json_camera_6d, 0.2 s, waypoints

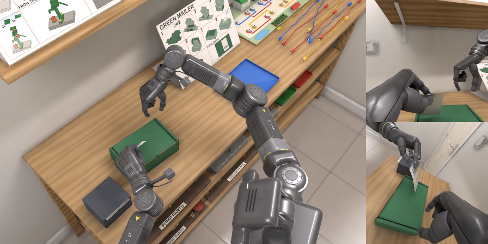R -104 -40 1321, 3 65 76, -85 42 -32, 24, tips 15 20 125, 15 74 125, 6 43 74, -10 40 66, -21 39 60. L -158 88 1204, 1 -36 93, 69 68 25, 0, tips 16 -41 123, 17 -51 125, 6 -45 63, -10 -43 56, -22 -42 51. Base. Camera 2018, 2 -59 -81
{"right": {"position": [-0.104, -0.040, 1.321], "rotation": [0.524, 0.638, -0.564, -0.851, 0.417, -0.319], "gripper": 0.024, "thumb": [0.015, 0.020, 0.125], "index": [0.015, 0.074, 0.125], "middle": [0.006, 0.043, 0.074], "ring": [-0.010, 0.040, 0.066], "little": [-0.021, 0.039, 0.060]}, "left": {"position": [-0.158, 0.088, 1.204], "rotation": [0.722, -0.645, -0.250, 0.691, 0.677, 0.252], "gripper": 0.000, "thumb": [0.016, -0.041, 0.123], "index": [0.017, -0.051, 0.125], "middle": [0.006, -0.045, 0.063], "ring": [-0.010, -0.043, 0.056], "little": [-0.022, -0.042, 0.051]}, "base": [0.000, 0.000, 0.000]}

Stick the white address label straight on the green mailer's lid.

{"right": {"position": [-0.104, -0.040, 1.321], "rotation": [0.524, 0.635, -0.568, -0.851, 0.418, -0.318], "gripper": 0.023, "thumb": [0.015, 0.020, 0.125], "index": [0.016, 0.074, 0.125], "middle": [0.006, 0.043, 0.074], "ring": [-0.010, 0.040, 0.066], "little": [-0.022, 0.039, 0.059]}, "left": {"position": [-0.142, 0.031, 1.249], "rotation": [0.730, -0.631, -0.263, 0.683, 0.690, 0.238], "gripper": 0.000, "thumb": [0.017, -0.051, 0.120], "index": [0.019, -0.040, 0.121], "middle": [0.006, -0.045, 0.063], "ring": [-0.010, -0.043, 0.055], "little": [-0.021, -0.042, 0.051]}, "base": [0.000, 0.000, 0.000]}
